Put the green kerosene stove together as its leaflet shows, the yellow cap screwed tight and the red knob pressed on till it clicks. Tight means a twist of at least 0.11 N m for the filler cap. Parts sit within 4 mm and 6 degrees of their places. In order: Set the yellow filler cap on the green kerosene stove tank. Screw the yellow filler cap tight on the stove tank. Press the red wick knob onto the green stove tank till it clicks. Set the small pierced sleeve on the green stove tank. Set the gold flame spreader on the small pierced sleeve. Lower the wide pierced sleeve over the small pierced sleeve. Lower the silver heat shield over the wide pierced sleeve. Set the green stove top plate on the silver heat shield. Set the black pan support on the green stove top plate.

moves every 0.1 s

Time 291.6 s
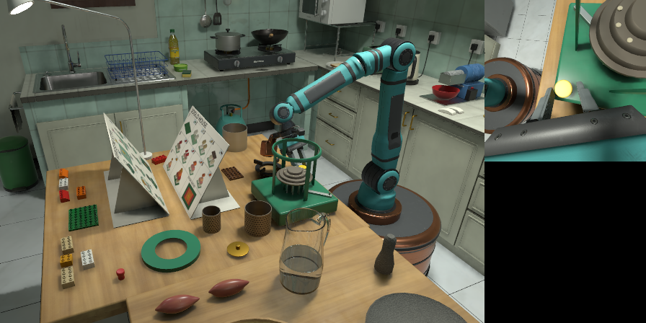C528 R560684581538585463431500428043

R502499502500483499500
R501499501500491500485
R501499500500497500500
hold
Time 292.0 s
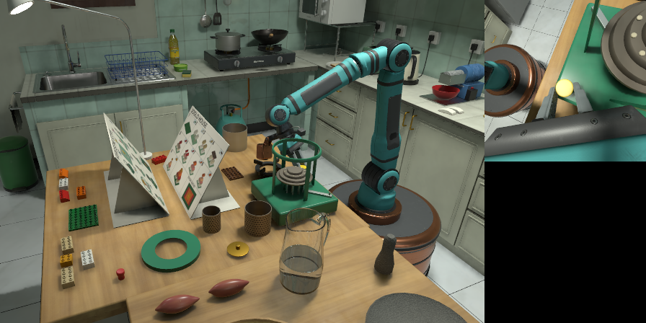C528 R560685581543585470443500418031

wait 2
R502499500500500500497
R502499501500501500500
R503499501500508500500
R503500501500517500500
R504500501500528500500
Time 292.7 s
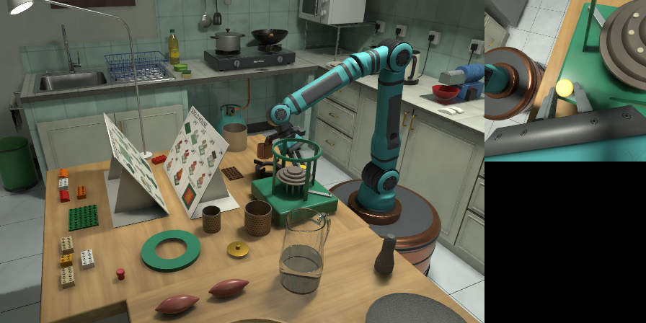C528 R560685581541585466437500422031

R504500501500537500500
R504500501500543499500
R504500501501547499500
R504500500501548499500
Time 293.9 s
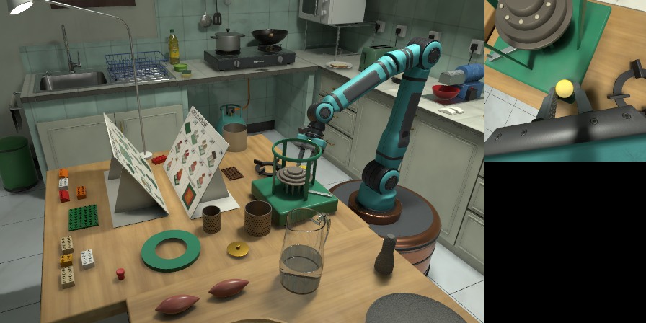C528 R561685581468585458419499559031

R500499500498528500500
R500498500498519500500
R500498500498511500500
hold
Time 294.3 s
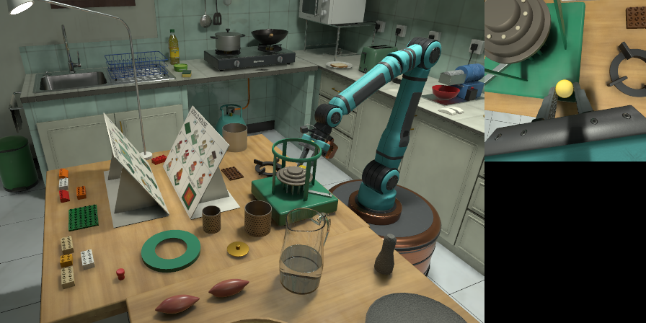C528 R561685581458585467437499578031

hold
hold
hold
R500498501500500500512
hold
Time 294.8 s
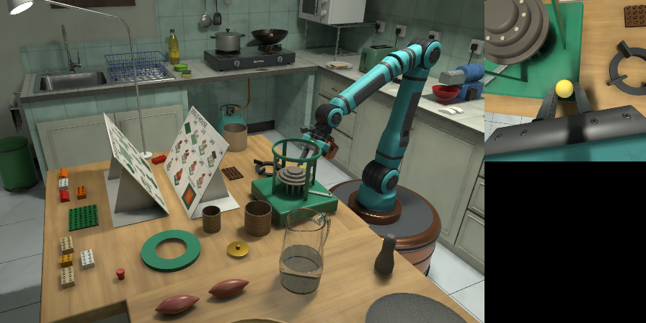C528 R561685581458585467438500578034

R499499501
R500499501
R500499501500499500500
R500498501500492500500
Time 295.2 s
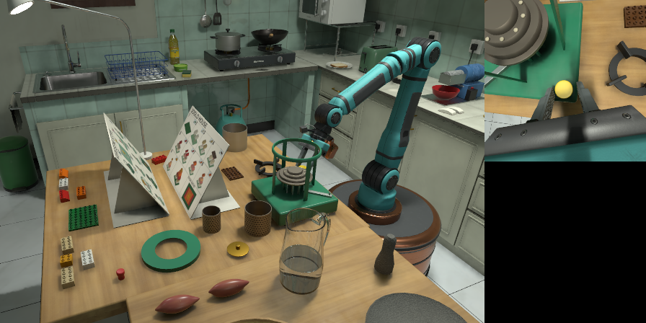C528 R560685581458585467438500578043

R500498501500483500500
R500498501500474500500
R499499501499468500500
R499499500499462500500
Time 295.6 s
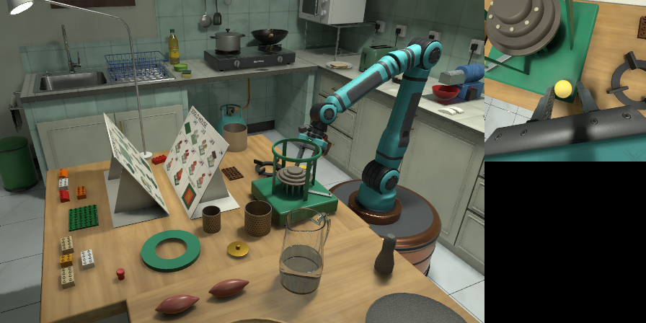C528 R560685582468585459421500561043

R499499499499456500500
R499498499500450500500
R500499499500444500500
R500498498499439500500
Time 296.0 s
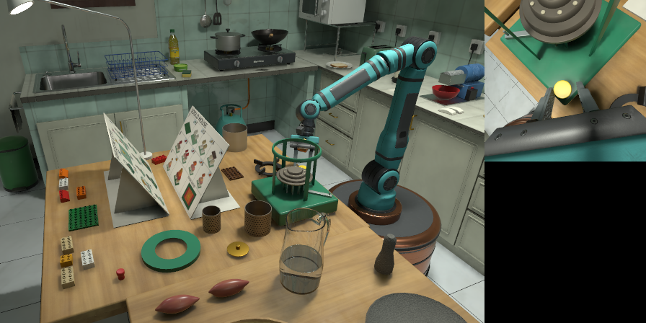C528 R560685581493585448401500513043

R501498498499437500500
R501498499499437500500
R502499500499442500500
R503499501499449500500
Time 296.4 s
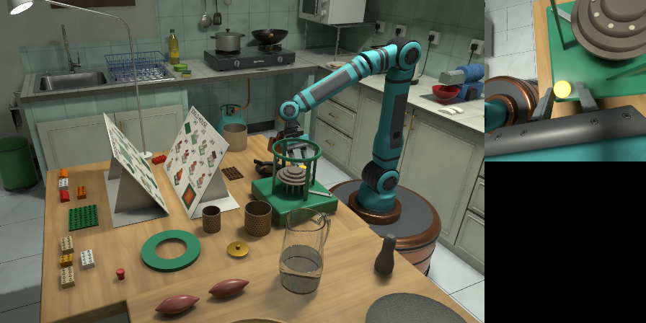C528 R560685581528585456415500447043

R503499501500460499500
R503498502500470499500
R503499502500482499500
R502499501500491500485
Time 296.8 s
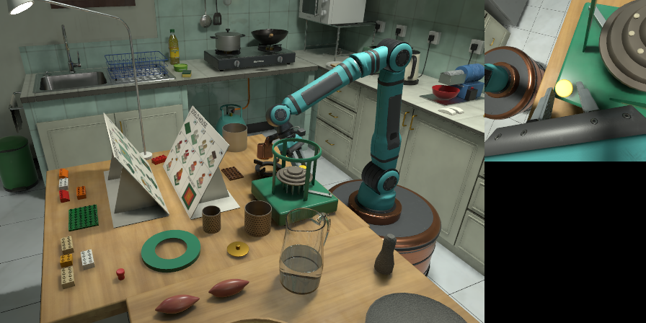C528 R560685581543585469442500419043

hold
hold
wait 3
R502499501500501500500
R502499501500508500500
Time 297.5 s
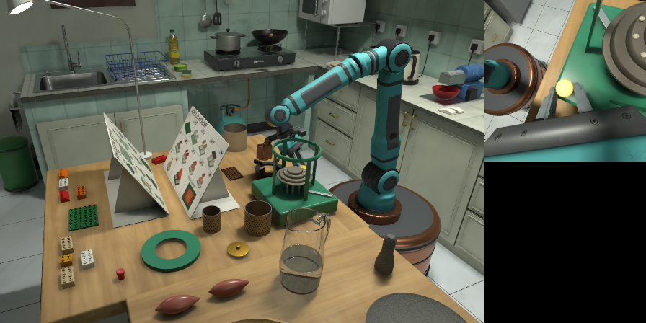C528 R561685581544585471444500417031

R503500502500517500500
R503500502500529500500
R504500502500538500500
R504500501500544500500
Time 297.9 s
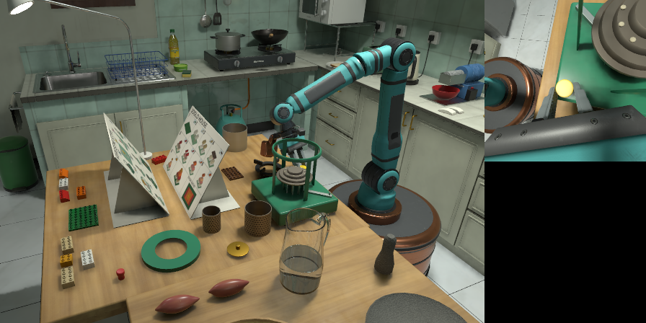C528 R561685581534585459424499435031

R504500501501547499500
R504499500501548499500
R504499500500548499500
R503499500500549499500
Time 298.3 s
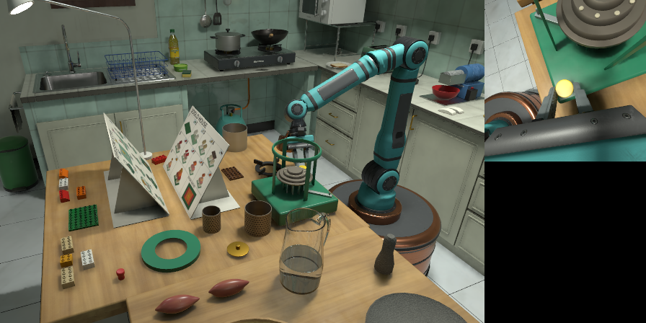C528 R561685581508585448401499483031

R503499499500549499500
R503499499500549499500
R502499499499548499500
R502499499499545499500
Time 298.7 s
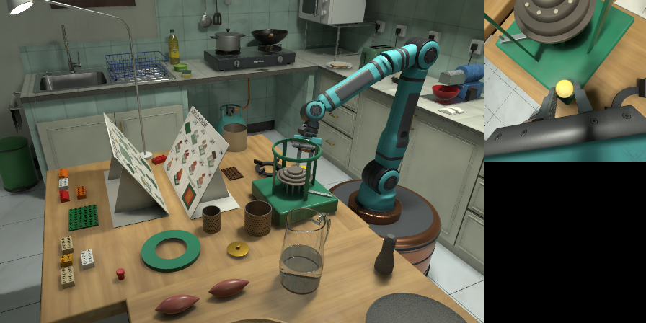C528 R561685581480585452407499537031

R502499499498541499500
R501499499498535499500
R500499500498529500500
R500498500498520500500
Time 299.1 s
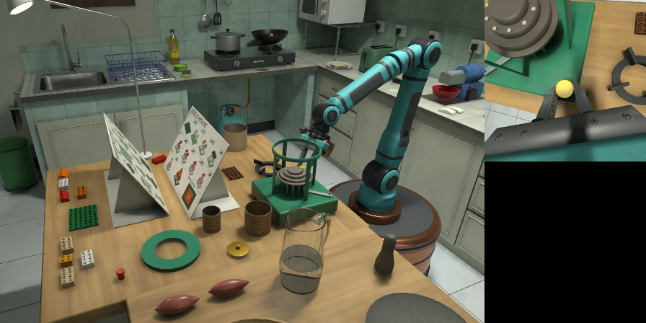C528 R561685581462585464431499572031

hold
hold
R500498500499502500500
hold
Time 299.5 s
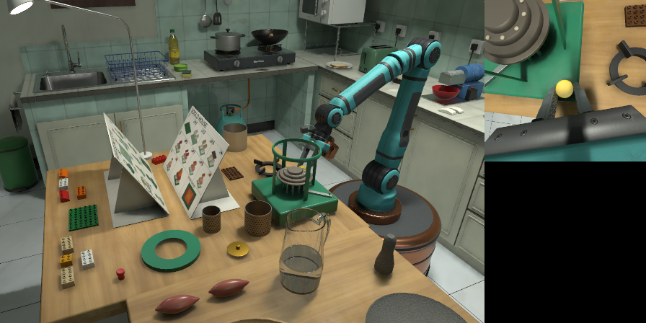C528 R561685581458585467438500578031

hold
hold
R500498501499500500512
hold
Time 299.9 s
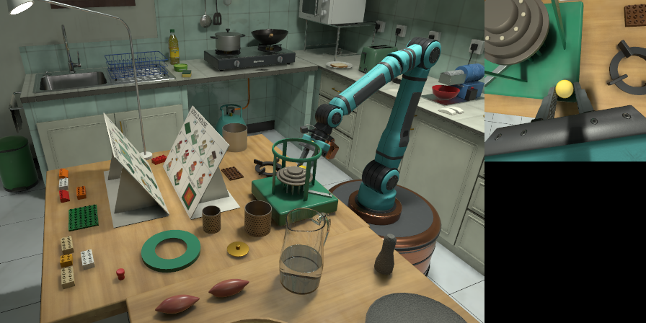C528 R561685581458585467438500579043

R500499501500500500500
hold
R500499501500498500500
R500499501500492500500
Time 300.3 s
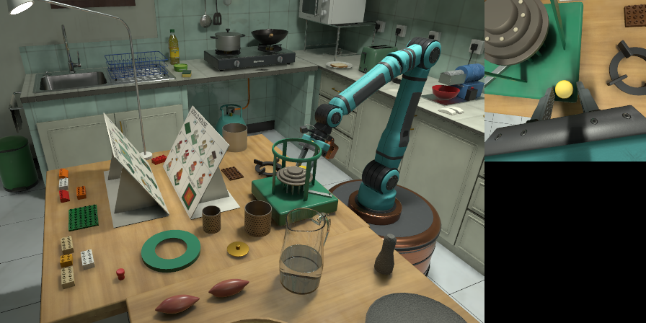C528 R561685581459585467438500578043

R500498502500483500500
R499498501500474500500
R499498501500468500500
R499499500500462500500
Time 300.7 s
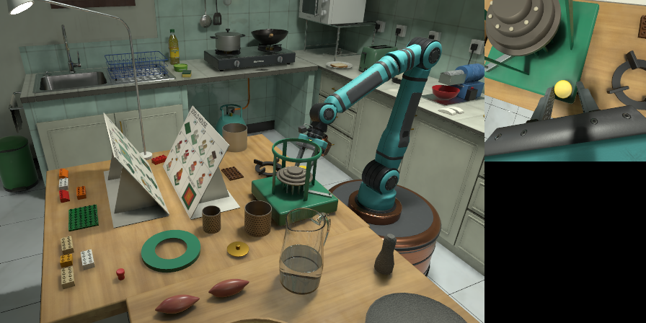C528 R560685582468585459421500561043

R499499500499456500500
R499498499499451500500
R500499499499445500500
R500498498499440500500
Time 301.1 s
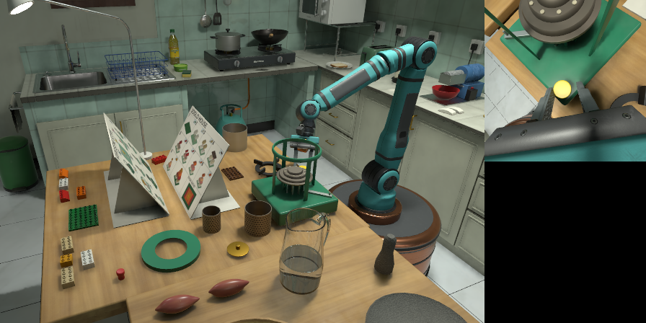C528 R560685581493585448401500514043

R501499498499436500500
R501499499499436500500
R502499500499440500500
R503498501499447500500
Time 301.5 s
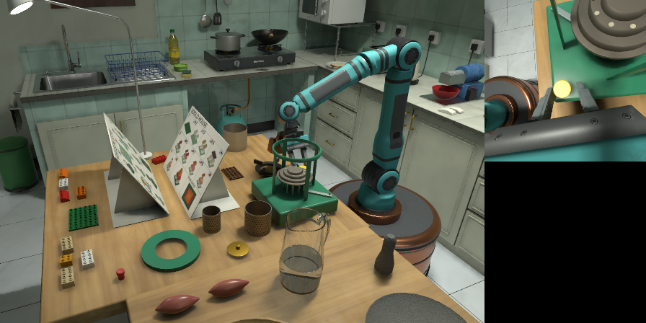C528 R560685581528585456415500447043

R504498501499458500500
R503498502500469499500
R503499502500481499500
R502499501500491500485
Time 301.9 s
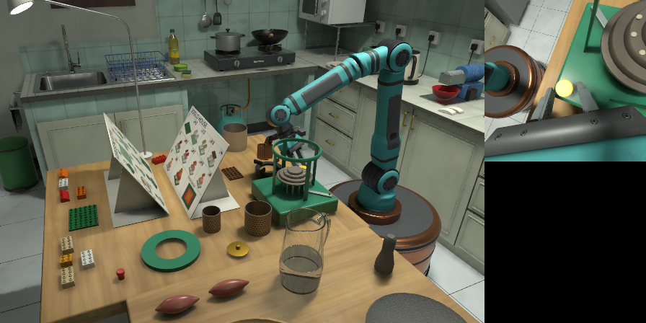C528 R561685581543585469441500419043

R502499500500497500500
R501499500
hold
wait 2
R502499501500501500500
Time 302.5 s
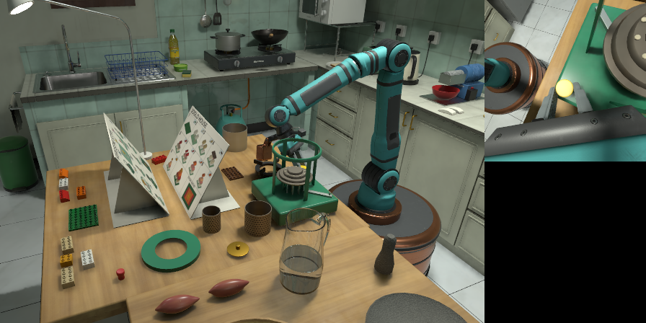C528 R561685581545585471446500416031

R502500501500507500500
R503500502500516500500
R503500502500528500500
R504500502500537500500
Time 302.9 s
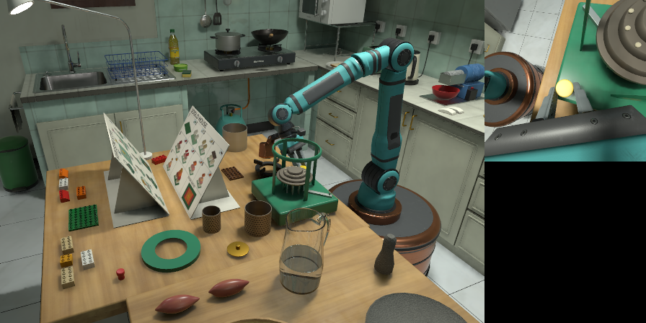C528 R561685581537585462430499429031

R504500501501544500500
R504500501501547499500
R504500501501548499500
R503500500501549499500
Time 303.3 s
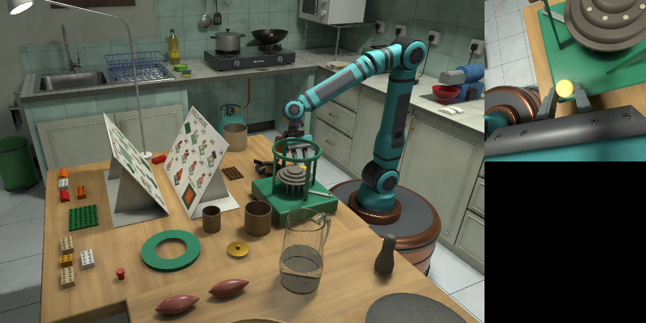C528 R561685581513585449404499473031

R503499500500549499500
R503499500500550499500
R503499499500549499500
R503499499499548499500
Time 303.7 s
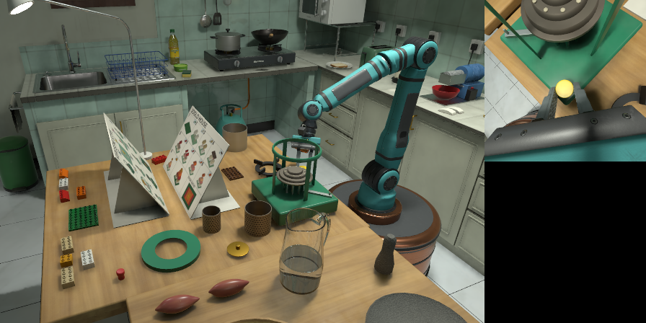C528 R561685581484585450404499528031

R502499499499545499500
R502499499498542499500
R501498500498536499500
R500498500498530500500
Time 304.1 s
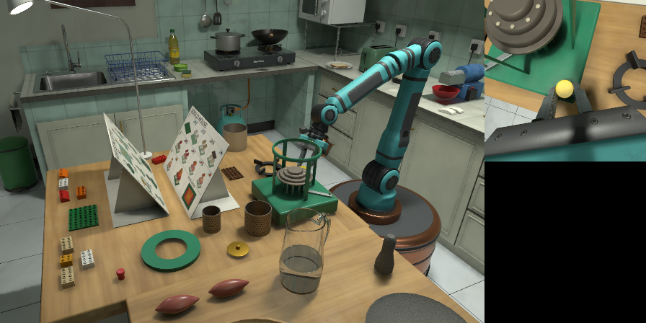C528 R561685581464585462427499568031

R500498501499522500500
R500498500499513500500
hold
hold
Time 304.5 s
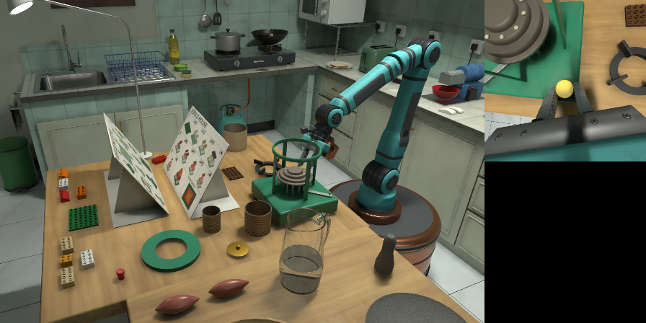C528 R561685581458585468438499578031

R500498501499501500500
hold
R500498501499500500512
hold
R500499501
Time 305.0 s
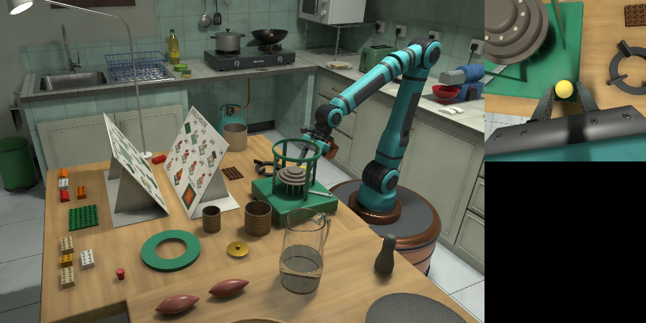C528 R561685581458585467438500578043

R500499501500493500500
R500498502500485500500
R499498502500476500500
R499498501500469500500
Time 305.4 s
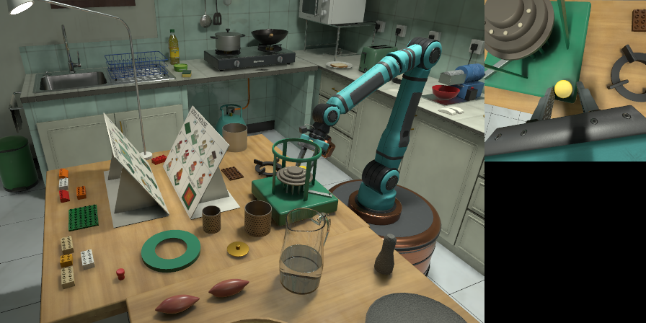C528 R561685582463585462428500570043

R499499500500464500500
R499499500500457500500
R499498499499452500500
R499498499499446500500
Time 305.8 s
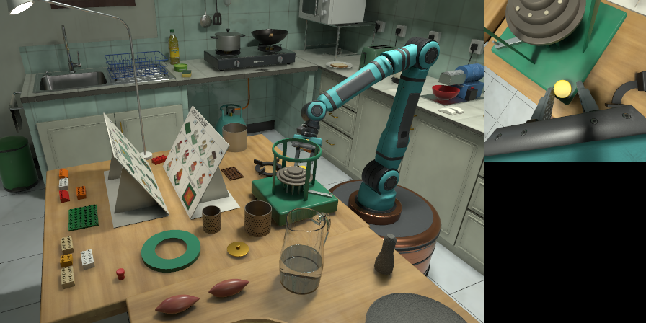C528 R560685582484585451405500532043

R500499498499440500500
R501499498499437500500
R502499499499435500500
R503498500499439500500
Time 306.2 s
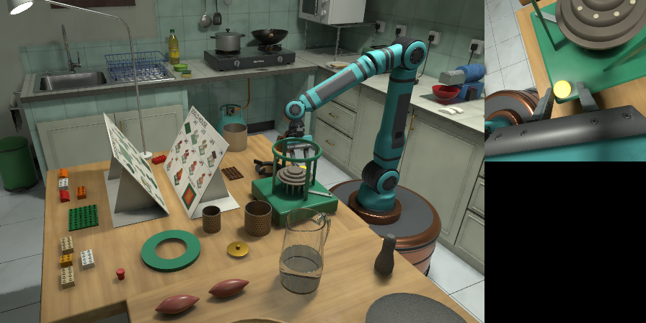C528 R560685581518585451406500465043

R503498501499445500500
R503499501499456500500
R503499502500467499500
R502499502500479499500
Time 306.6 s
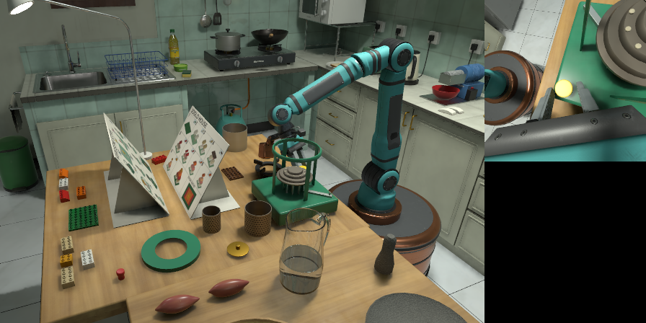C528 R561685581540585465435500424043

R502499501500489500485
hold
R502499500500499500500
hold
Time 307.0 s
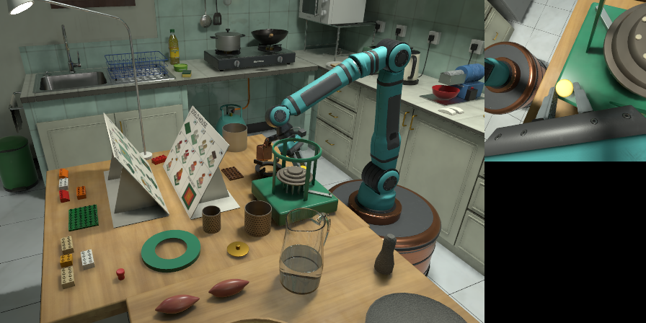C528 R561685581544585471446500416031

hold
R502499501500500500497
hold
R502499501500506500500
R503500502500514500500
R503500502500526500500
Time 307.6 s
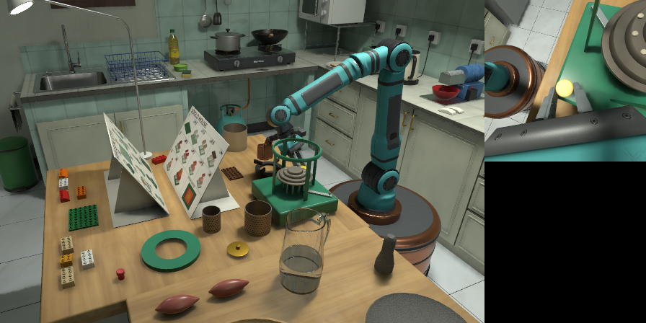C528 R561685581542585467439500421031

R504500502500536500500
R504500501501543500500
R504500501501547499500
R504500501501549499500
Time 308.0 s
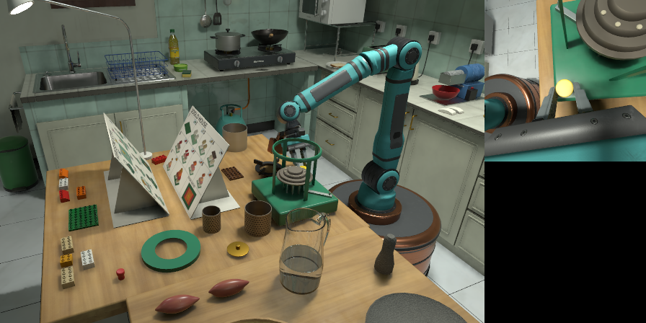C528 R561685582522585452410499457031

R504500500500550499500
R503499500500550499500
R503499500500550499500
R503499499500549499500
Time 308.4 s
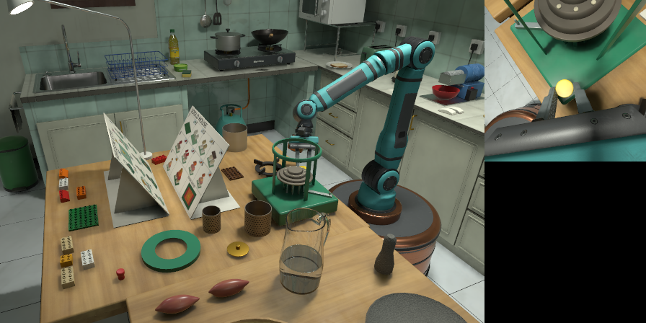C528 R561686581493585448401499512031

R502499499499549499500
R502499499499546499500
R502499499498543499500
R501499499498538499500
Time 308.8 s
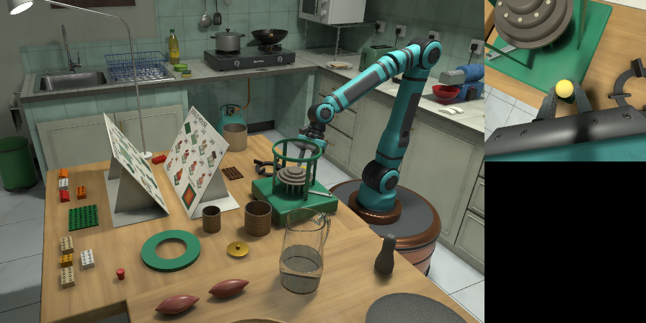C528 R561686581468585458419499559031

R500498500498532500500
R500498500498524500500
R500498500498515500500
hold
